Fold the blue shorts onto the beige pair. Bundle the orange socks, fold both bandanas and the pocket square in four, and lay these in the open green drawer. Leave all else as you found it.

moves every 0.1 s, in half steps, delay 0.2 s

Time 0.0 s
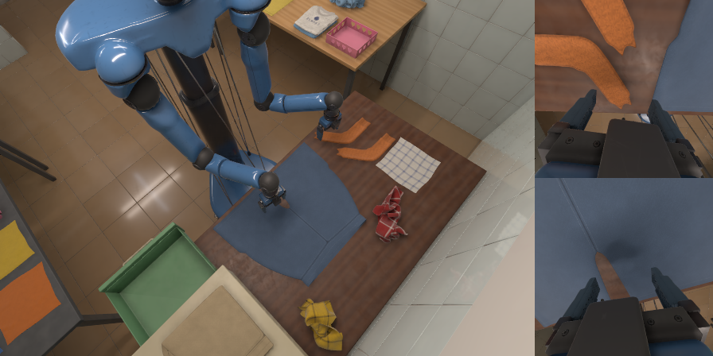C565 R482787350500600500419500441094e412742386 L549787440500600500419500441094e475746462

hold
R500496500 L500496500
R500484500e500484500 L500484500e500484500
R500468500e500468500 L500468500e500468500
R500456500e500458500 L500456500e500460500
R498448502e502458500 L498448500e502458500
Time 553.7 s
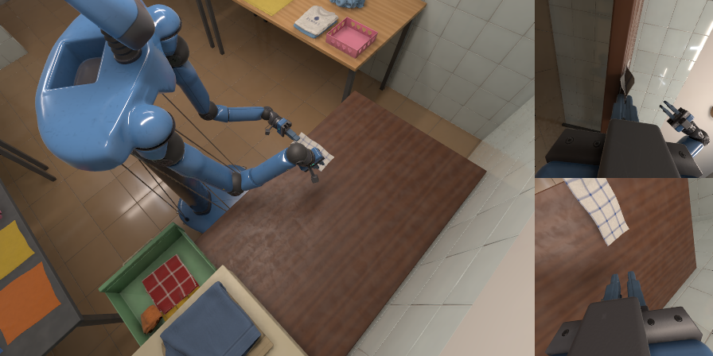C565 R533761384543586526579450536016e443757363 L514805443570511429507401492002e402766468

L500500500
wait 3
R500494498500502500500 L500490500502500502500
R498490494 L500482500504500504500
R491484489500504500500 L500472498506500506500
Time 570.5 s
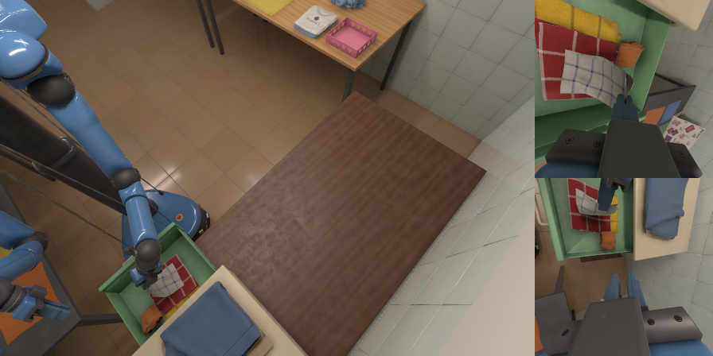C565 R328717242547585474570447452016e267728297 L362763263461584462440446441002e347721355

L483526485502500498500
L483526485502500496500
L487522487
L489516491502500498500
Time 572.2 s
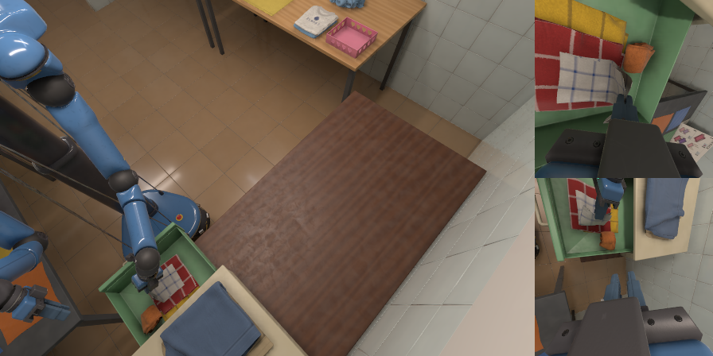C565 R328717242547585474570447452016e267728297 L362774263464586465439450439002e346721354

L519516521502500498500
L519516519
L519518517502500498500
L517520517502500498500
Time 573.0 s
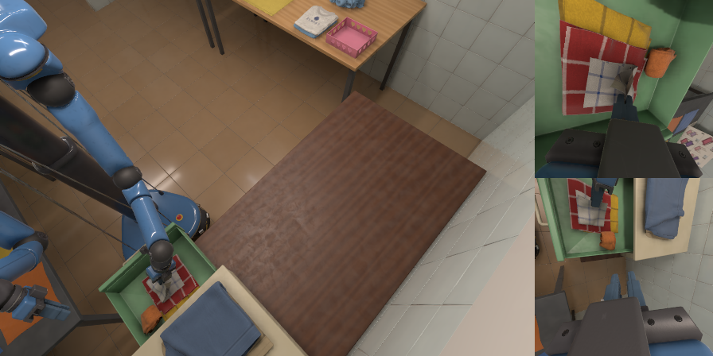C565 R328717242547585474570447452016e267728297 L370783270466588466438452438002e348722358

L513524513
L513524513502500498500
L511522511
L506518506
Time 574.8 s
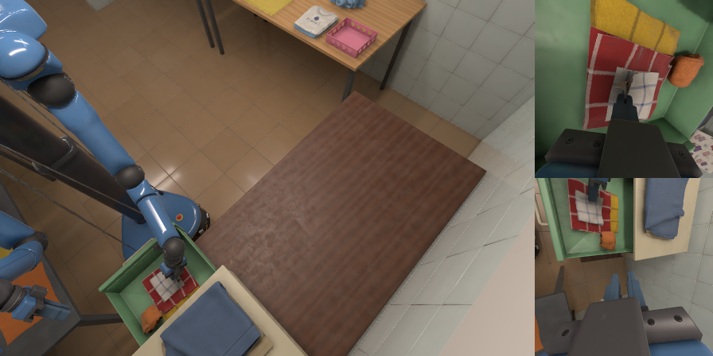C565 R328717242547585474570447452016e267728297 L376794275467588467437453438002e351721358

hold
L500500500500500500510
L498498498500500500507
L496496496500500500514
L494494496
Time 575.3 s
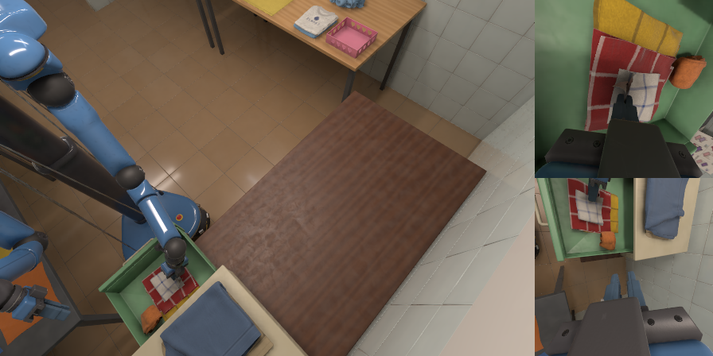C565 R328717242547585474570447452016e267728297 L376795275467588467437453438003e352720357

L494496496
L496498496
L498496498
L502490502
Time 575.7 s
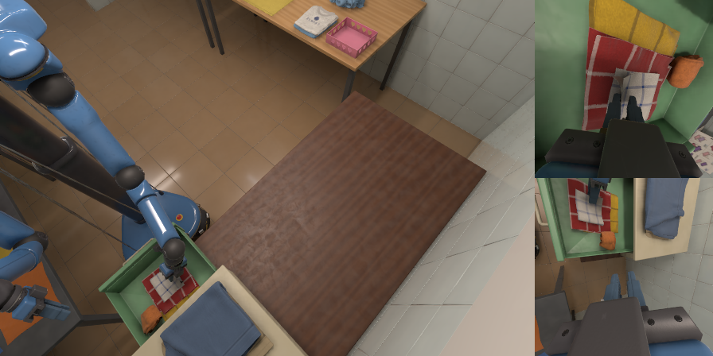C565 R328717242547585474570447452016e267728297 L375794274467588467437453438016e351721357

L507484508
L509480509
L509478509
L509476509
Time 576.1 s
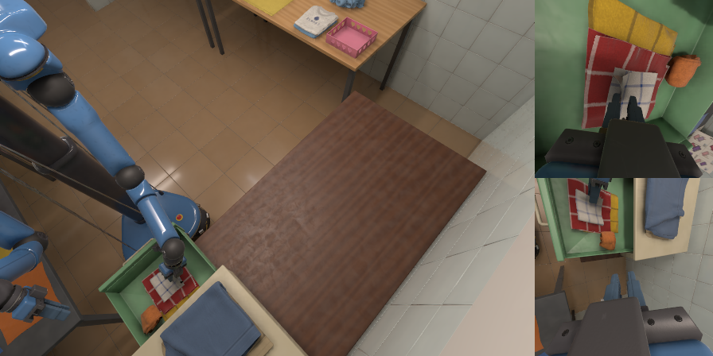C565 R328717242547585474570447452016e267728297 L376791275467588467437453438016e351721358

L507478508
L502488504
L500496502
hold
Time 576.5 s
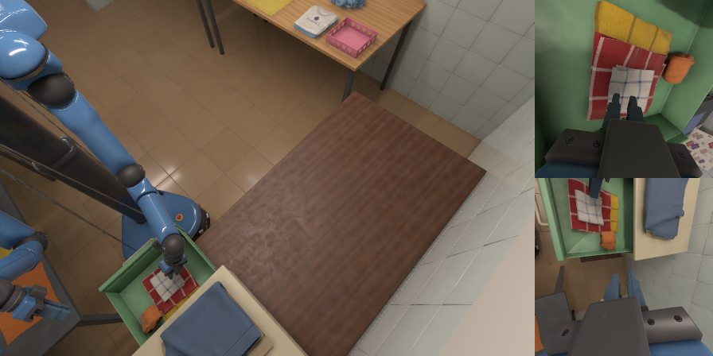C565 R328717242547585474570447452016e267728297 L377787276467588467437453438016e351722360

hold
L500484500
L500468500
L500450502
L500436502502500498500
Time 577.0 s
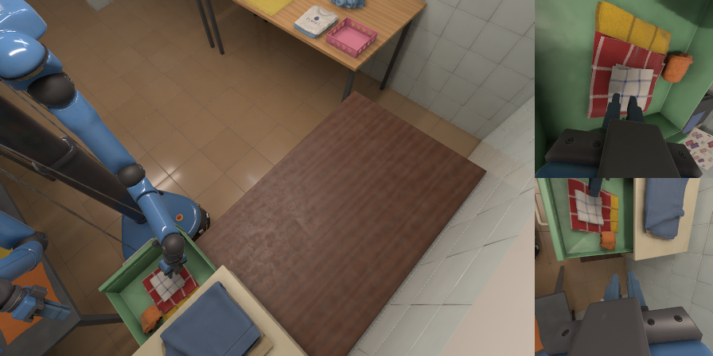C565 R328717242547585474570447452016e267728297 L377784277467588467437453438016e350722360

L500430504
R500500500500500500540 L500432504502500498540
R500500500500500500540 L500432506500500496540
R500498500500500500540 L502432506497498492540
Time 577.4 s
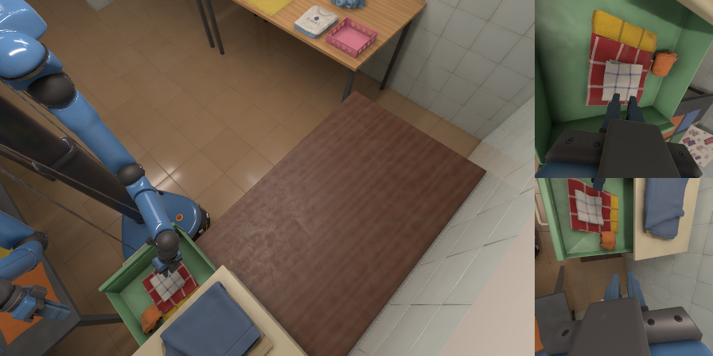C565 R328717242547585474570447452016e267728297 L378771277468589468437455437016e350723361

R500498500500500500540 L505434512495496490540
R498500502500500500540 L505434516495494488540
R498500502500500500540 L507434518493494488540
R500498500500500500540 L507434518493494486540
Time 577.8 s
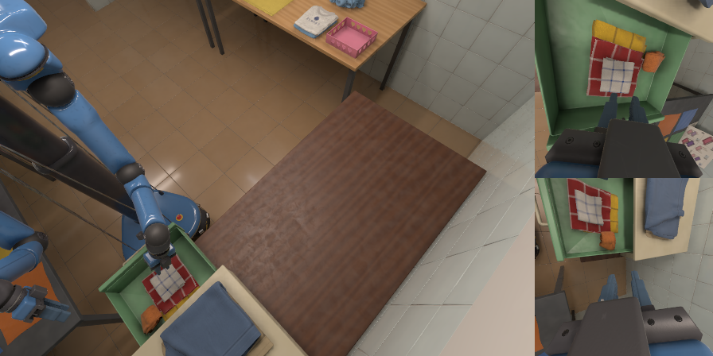C565 R328717242547585474570447452041e267728297 L378756279475590465435457437039e348724363

R500498500500500500538 L507434520493492486538
L506438522493492486500
L505450520493496488500
R500500500 L503464514495498492500
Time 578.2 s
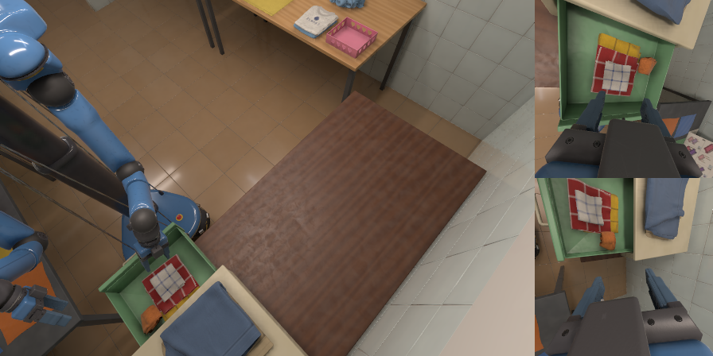C565 R328717242547585474570447452089e267728297 L380741284486590459435461435079e347726366

L503482508498498496500
hold
hold
hold
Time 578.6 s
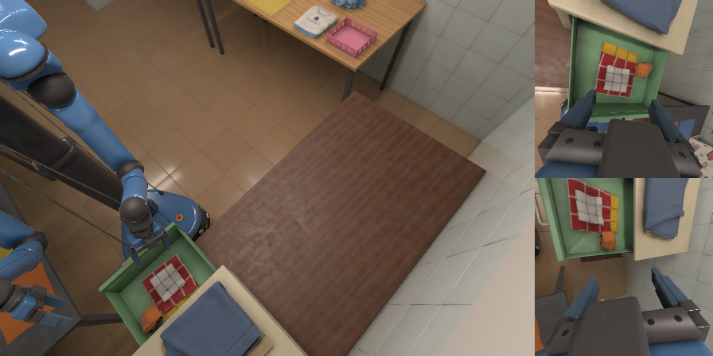C565 R328717242547585474570447452094e267728297 L381735286492589456434462435094e346726366

hold
hold
R498498502
hold
R498500500
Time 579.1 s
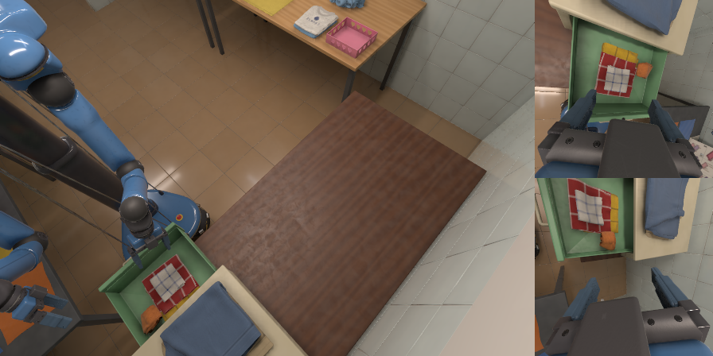C565 R328717242547585474570447452094e267728297 L381735286492589456434462435094e346726366

hold
hold
hold
hold
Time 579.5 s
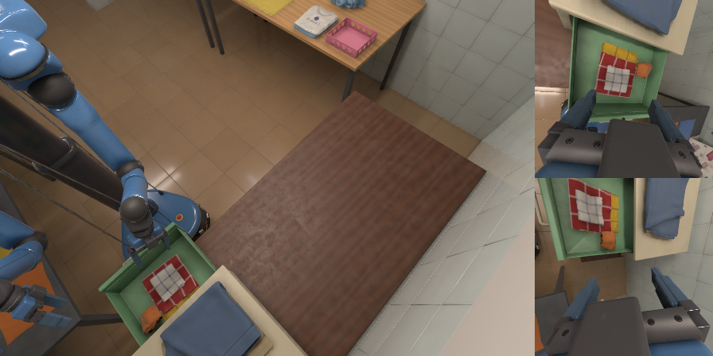C565 R328717242547585474570447452094e267728297 L381735286492589456434462435094e346726366

hold
hold
hold
hold
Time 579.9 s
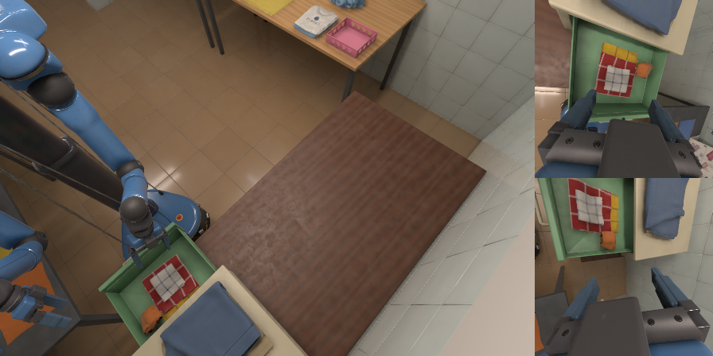C565 R328717242547585474570447452094e267728297 L381735286492589456434462435094e346726366

done
